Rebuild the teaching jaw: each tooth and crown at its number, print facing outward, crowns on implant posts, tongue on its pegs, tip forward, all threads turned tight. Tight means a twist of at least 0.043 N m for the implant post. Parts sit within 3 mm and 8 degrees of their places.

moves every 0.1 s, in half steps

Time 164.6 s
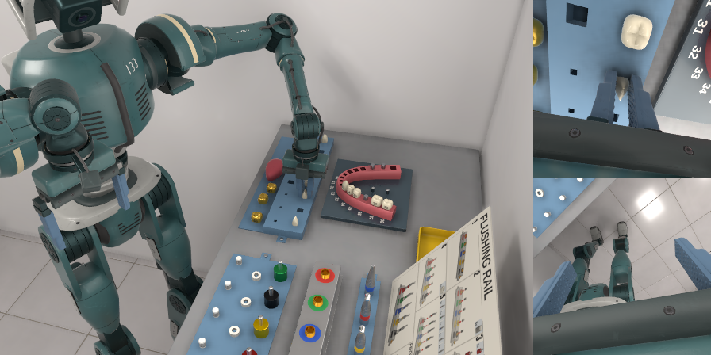C538 R426642398499600500434499425110e357599375 L518724514500600500596500473015e502636580

hold
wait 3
L500480500
L503460501500498500500
L518438505500488500500
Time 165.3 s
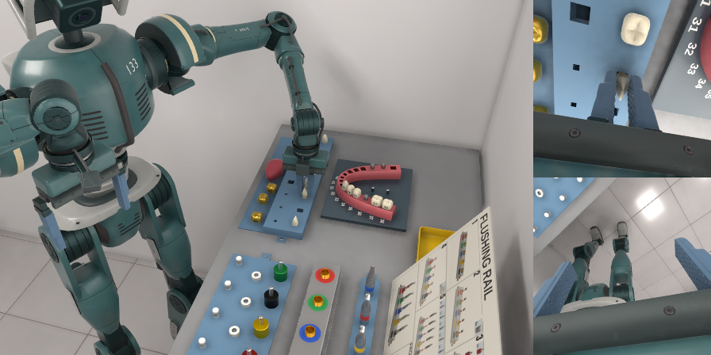C538 R426642398499600500434499425110e357599375 L519720514500600500597500474014e501635581

L539428512501474502500
L570446523501458502500
L595474530500446500500
L597496529500450500500
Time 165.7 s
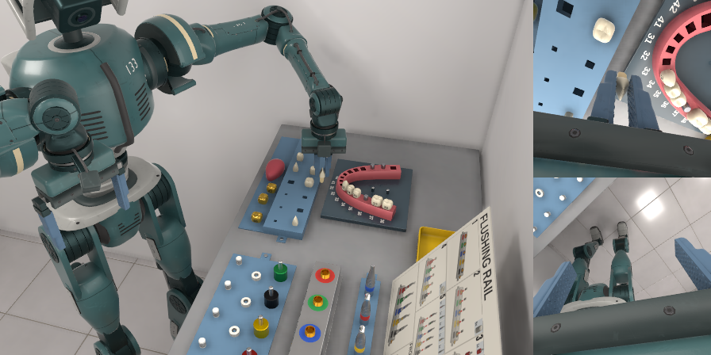C538 R426642398499600500434499425110e357599375 L532709519500600500600500502014e500632583

L578508523500462500500
L548518514501478497500
L522524507501490497500
L507518503
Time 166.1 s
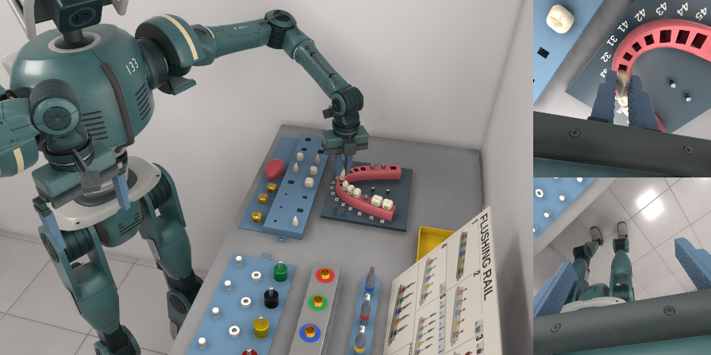C538 R426642398499600500434499425110e357599375 L543711522500600500598500521014e502634580

L501506502500498500500
hold
hold
L499500498
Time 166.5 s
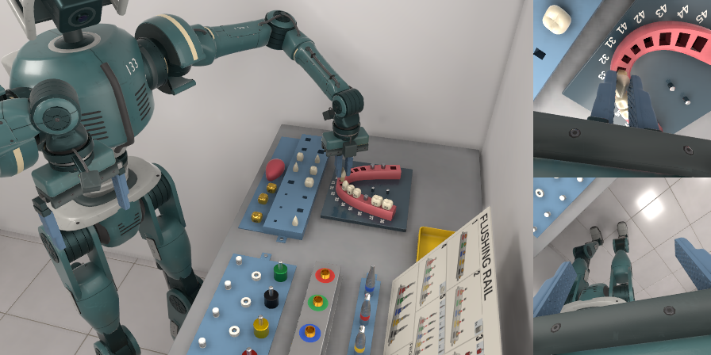C538 R426642398499600500434499425110e357599375 L544713522500600500598500522014e502634580

L501504497
L501508494
L499512496
L499512498
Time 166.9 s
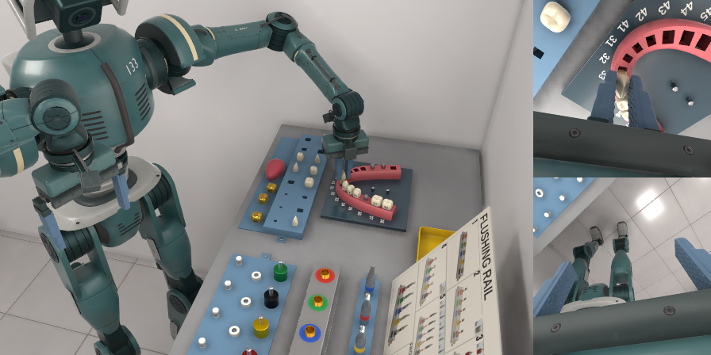C538 R426642398499600500434499425110e357599375 L544714521500600500598500522014e503635579

L500512500
L501512502
L501512502e506496494
L500512500
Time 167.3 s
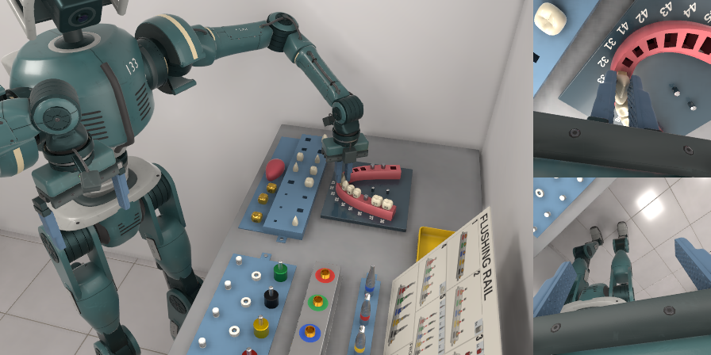C538 R426642398499600500434499425110e357599375 L544717521500600500598500522014e503635579

L499510498
L498512501
L498512501
L500512500
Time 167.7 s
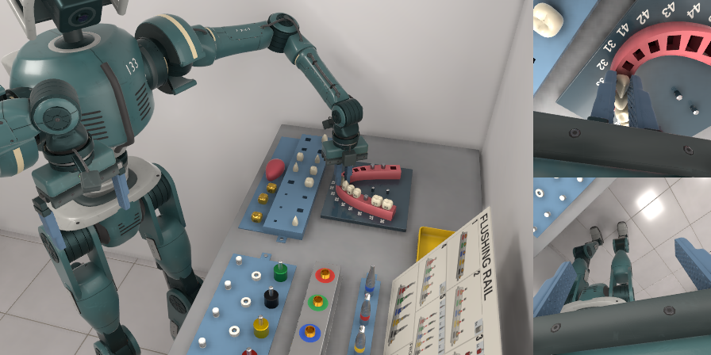C538 R426642398499600500434499425110e357599375 L544719522500600500598500522014e504635578

L499508498
hold
hold
L500500500
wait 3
L500500500500500500510
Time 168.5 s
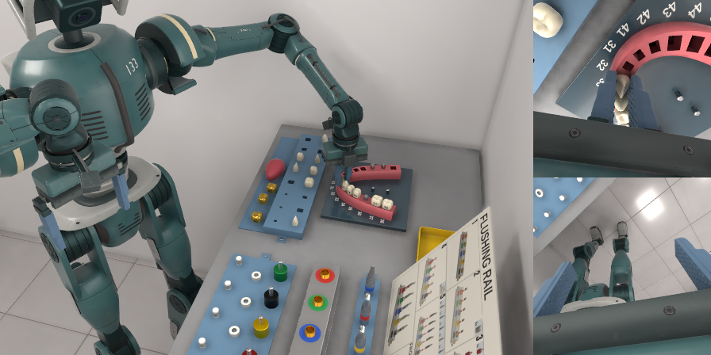C538 R426642398499600500434499425110e357599375 L544720521500600500598500522014e504636578

L500500500500500500508
hold
hold
hold
hold
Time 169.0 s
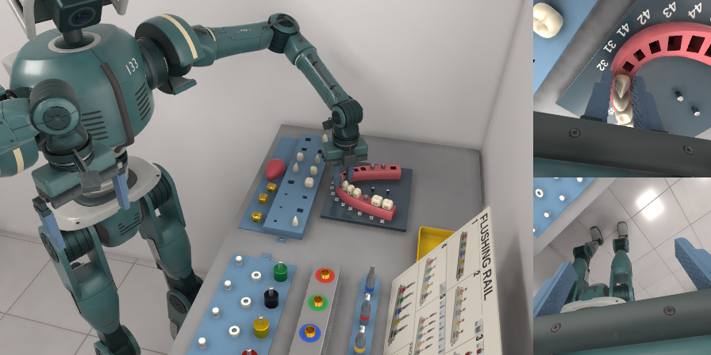C538 R426642398499600500434499425110e357599375 L544720521500600500598500522022e504636578

L500486500
L499470503
L494452516500506500500
L483444536500514500504
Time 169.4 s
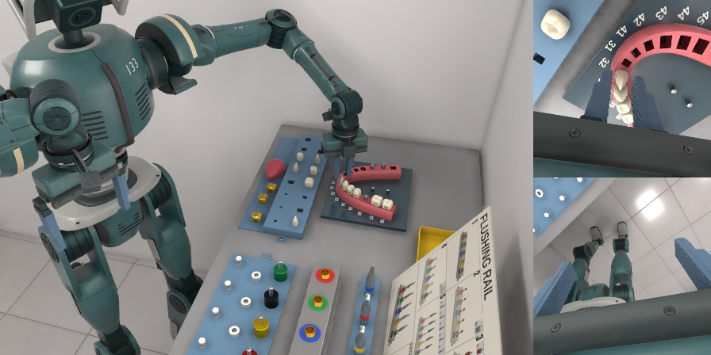C538 R426642398499600500434499425110e357599375 L543712524500600500598500519024e502633580

L468462567500528500500
L458486593500540500500
L455502602501546502500
L456510597501544502500
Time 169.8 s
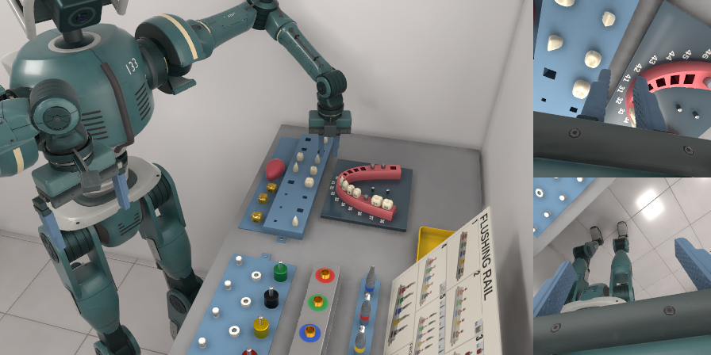C538 R426642398499600500434499425110e357599375 L534709543500600500600500490026e490625593

L465522577500536500500
L476532554500526500500
L487534531501516502500
L494528513501508502500
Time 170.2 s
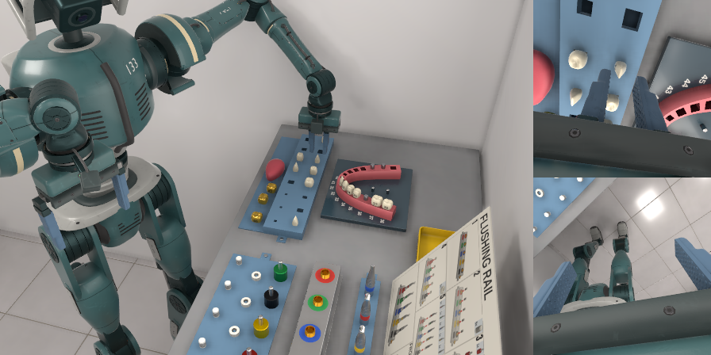C538 R426642398499600500434499425110e357599375 L529716553500600500596500473026e484620597

L498516504500504500500
hold
hold
hold
L501506502
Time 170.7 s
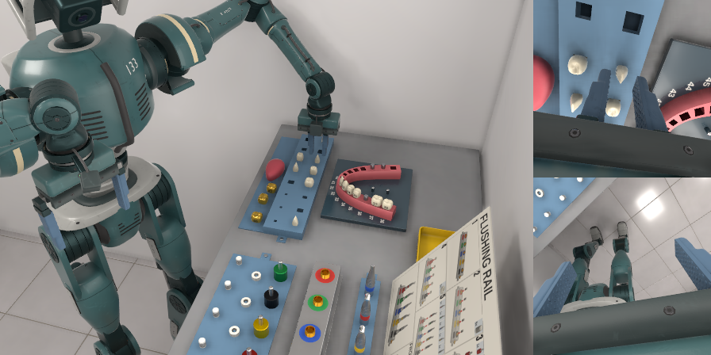C538 R426642398499600500434499425110e357599375 L529717553500600500596500472026e485621597

L501512504
L499520503
L500522500
L500522500
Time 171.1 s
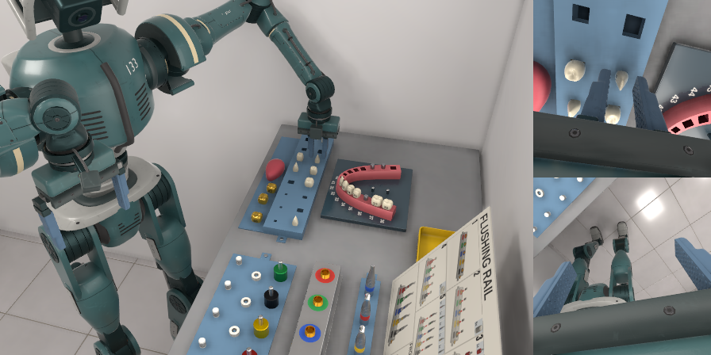C538 R426642398499600500434499425110e357599375 L529720554500600500596500472026e486621596

L500518500
L500512500
L500508500
hold
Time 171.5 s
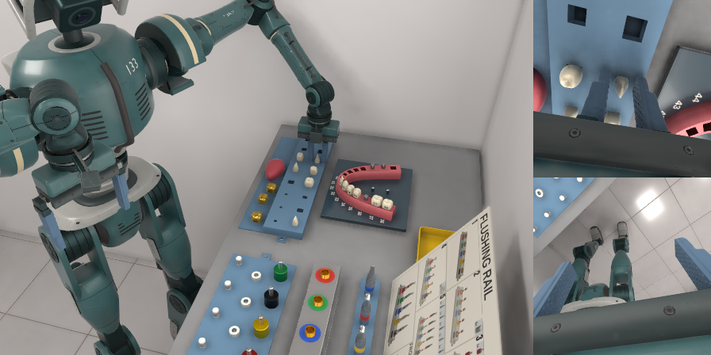C538 R426642398499600500434499425110e357599375 L529724554500600500596500472026e487622595

hold
L500500500500500500474
hold
hold
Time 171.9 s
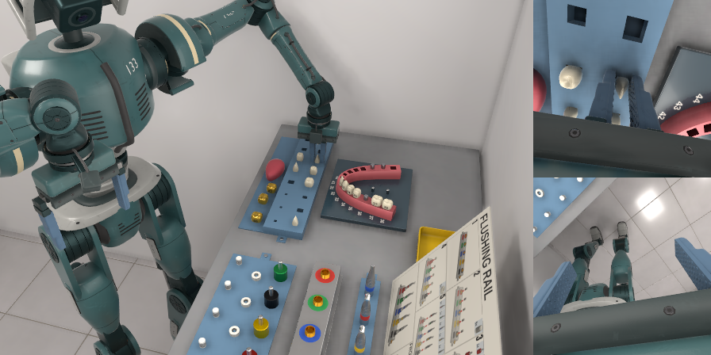C538 R426642398499600500434499425110e357599375 L529724554500600500596500472017e487623595

hold
hold
hold
L500484500
L502466499
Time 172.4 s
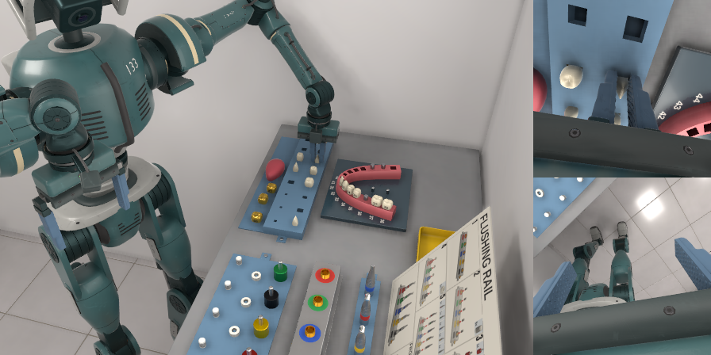C538 R426642398499600500434499425110e357599375 L529723554500600500596500472013e487622595

L504444492500498500500e480492513
L510434479500494500500e485498510
L526444452500490500500
L540464423500486500500
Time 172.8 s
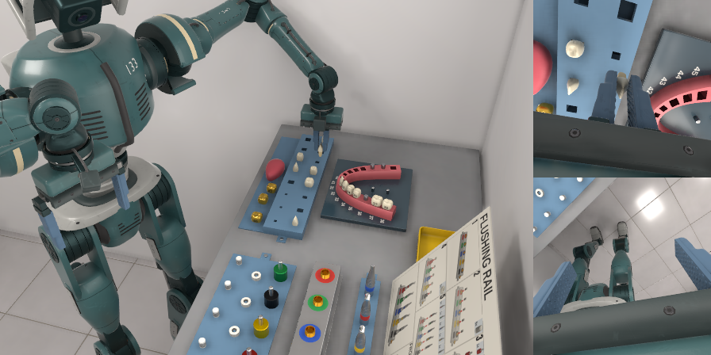C538 R426642398499600500434499425110e357599375 L532710549500600500597500476013e485622597

L547484408500486500500
L547498411500486500500
L538508427500488500500
L528512445500492500500
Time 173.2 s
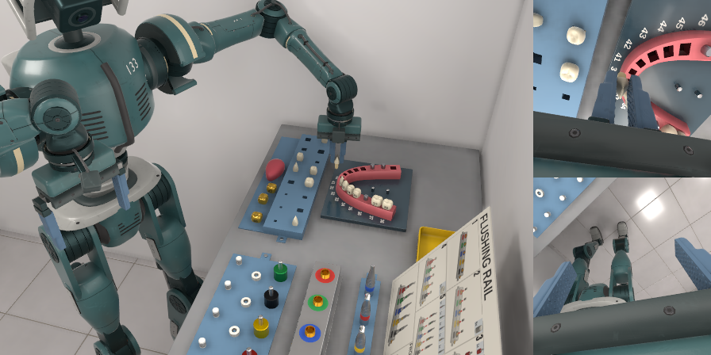C538 R426642398499600500434499425110e357599375 L541709531500600500599500486013e498630586

L517518467
L507522486499498498500
L501516497
hold
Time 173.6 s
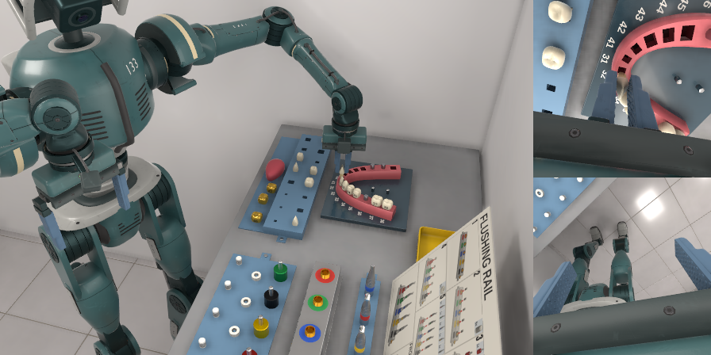C538 R426642398499600500434499425110e357599375 L544713526500600500599500488013e501632582

hold
hold
L500504500
L502510499
L502512499
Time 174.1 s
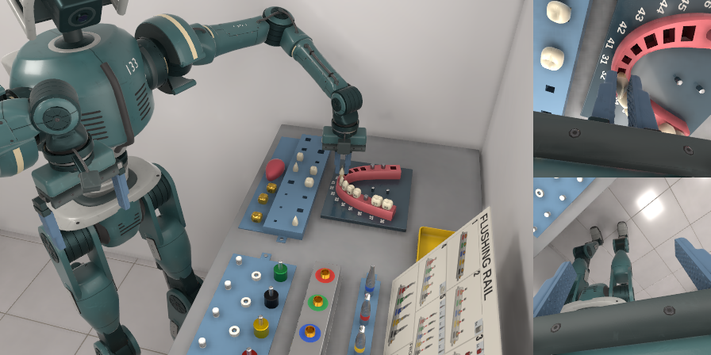C538 R426642398499600500434499425110e357599375 L544713526500600500599500488013e501633582

L500512500
L498512501
L500512500
L500512500
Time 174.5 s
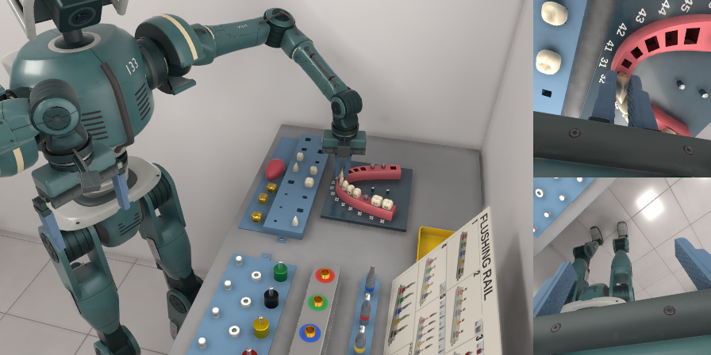C538 R426642398499600500434499425110e357599375 L544716526500600500599500488013e501633582

L500512500
L500512500
L500510500
L500510500
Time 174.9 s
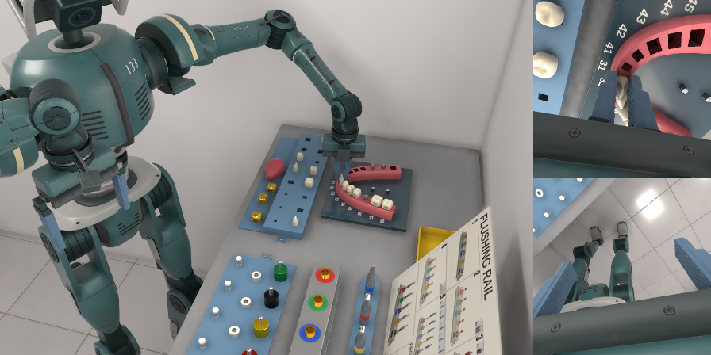C538 R426642398499600500434499425110e357599375 L544718526500600500599500488013e502634581

L500512500
hold
L500500500
hold
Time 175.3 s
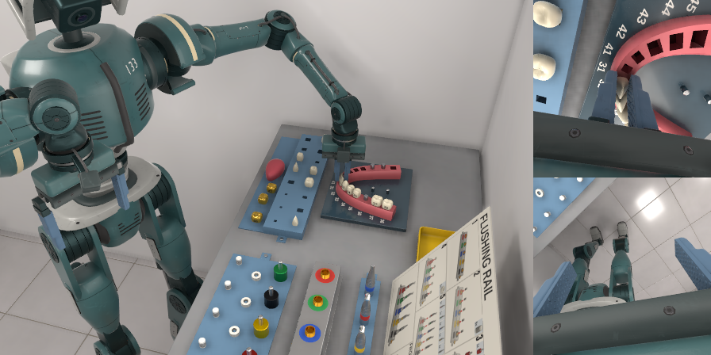C538 R426642398499600500434499425110e357599375 L544720526500600500599500488013e502634581

hold
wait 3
L500500500500500500510
L500500500500500500508
hold
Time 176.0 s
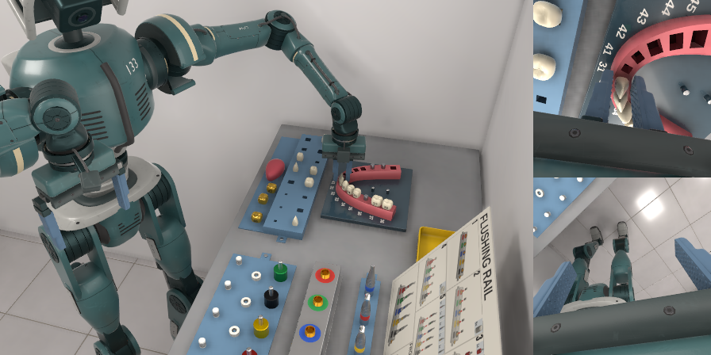C538 R426642398499600500434499425110e357599375 L544720526500600500599500488022e502634581

hold
hold
hold
L500482500
L498464497
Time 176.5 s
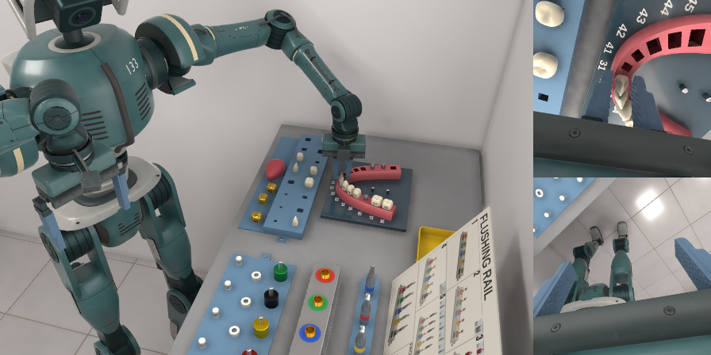C538 R426642398499600500434499425110e357599375 L544717526500600500599500488021e502634581

L485450481500502500500
L467450462500504500504
L445468436500506500500
L429490415501508502500
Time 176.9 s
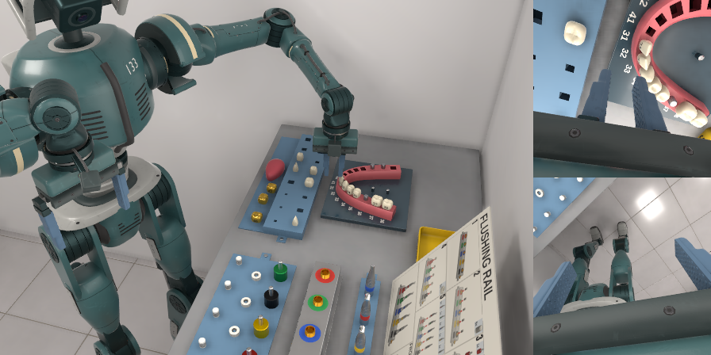C538 R426642398499600500434499425110e357599375 L535709516500600500599500485025e502633581

L422500405501510502500
L421500406500512500500
L421502411498512501500
L427508416498510501500e529526440
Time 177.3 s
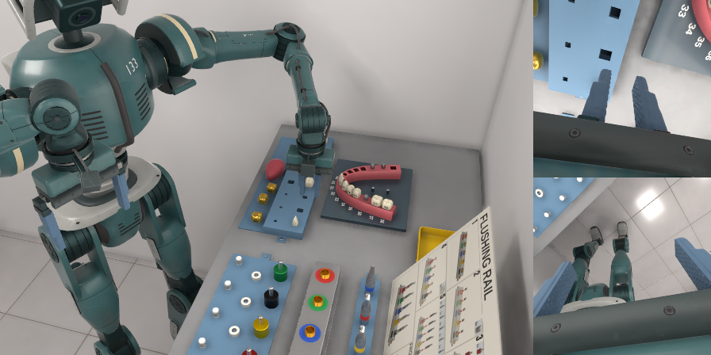C538 R426642398499600500434499425110e357599375 L518709496500600500597500477025e508639571

L442522431500508500500e525526440
L457532447500506500500e517526450
L474534472
L488530489
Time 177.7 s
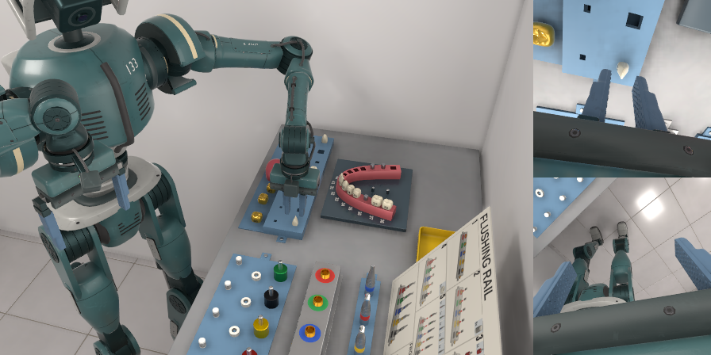C538 R426642398499600500434499425110e357598375 L511716487500600500596500473025e512644560

L498516497
L500506500
hold
L500500500
L500500500
L503506505
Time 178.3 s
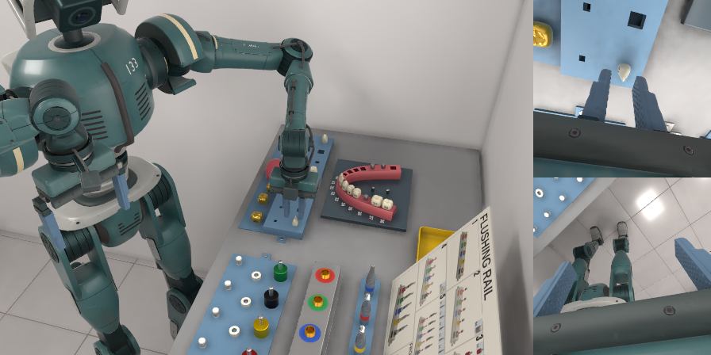C538 R426642398499600500434499425110e357599375 L510717487500600500596500473025e512645560

L507512510
L506518508
L502522503
L500520500
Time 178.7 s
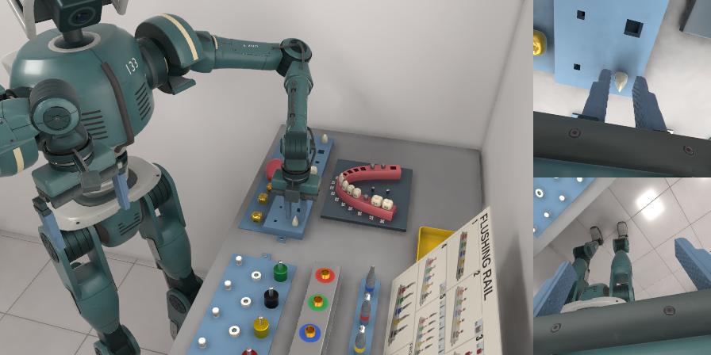C538 R426642398499600500434499425110e357599375 L511720488500600500596500473025e511646561

L499518498
L500514500
L500508500
hold
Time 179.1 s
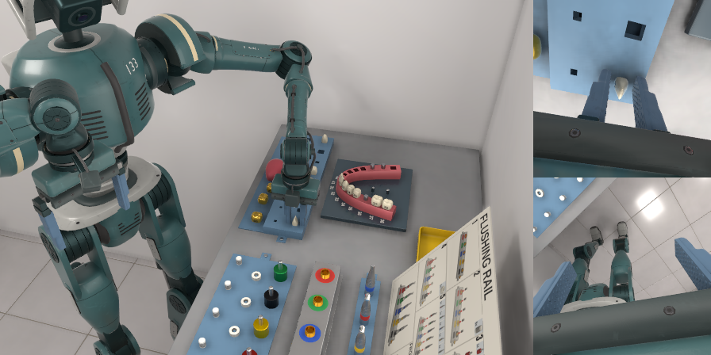C538 R426642398499600500434499425110e357599375 L511724488500600500596500473025e511647560

L500500500
L500500500500502500475
hold
L500500500500500500500
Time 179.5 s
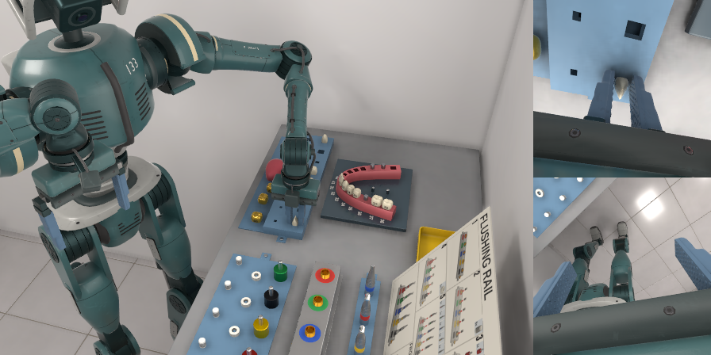C538 R426642398499600500434499425110e357599375 L511724488500600500596500473018e511647560

hold
hold
hold
L500484500
L501464502
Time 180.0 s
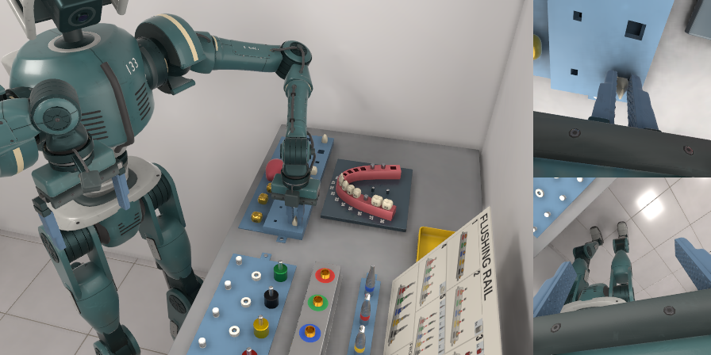C538 R426642398499600500434499425110e357599375 L511723488500600500596500473013e511647560

L507438507
L513422516500504500500
L535426542500506500500
L555444569500508500500
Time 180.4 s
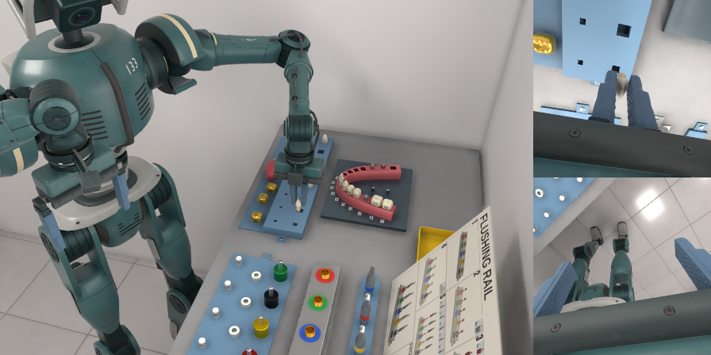C538 R426642398499600500434499425110e357599375 L513710491500600500596499471013e510640566

L568468584501508502500
L574486590500510500500
L575496592500510500500
L574500593502510499500
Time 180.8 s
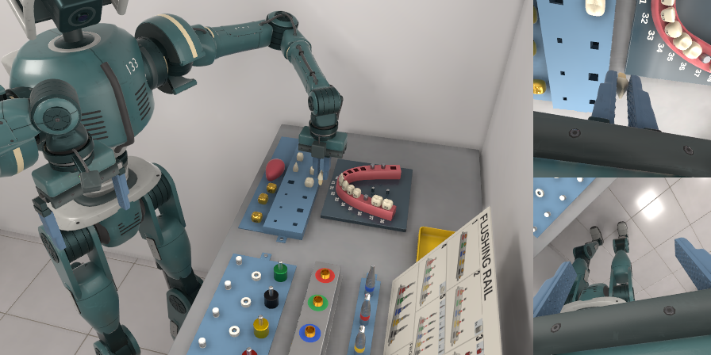C538 R426642398499600500434499425110e357599375 L530703511500600499593500464013e503633580

L572502589502508499500
L567508583502508499500
L548524562
L530540538500504500500
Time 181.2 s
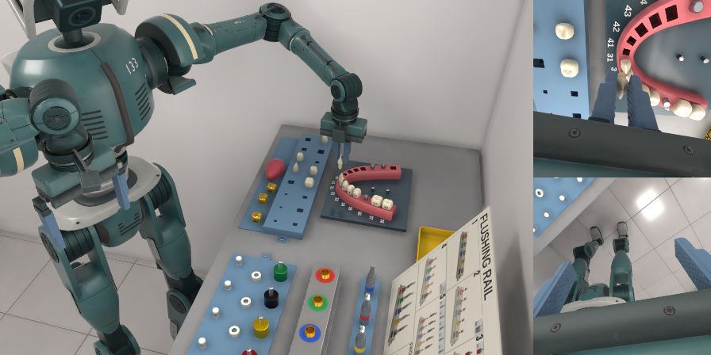C538 R426642398499600500434499425110e357599375 L543706528500600500591500459013e499631585

L513540516
L503532505
L500518500
hold
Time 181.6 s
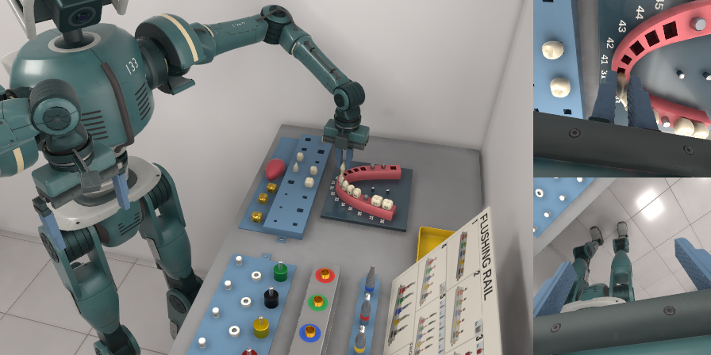C538 R426642398499600500434499425110e357599375 L545713530500600500591500458013e500632584

hold
hold
L499502498
L497506499
L498510501
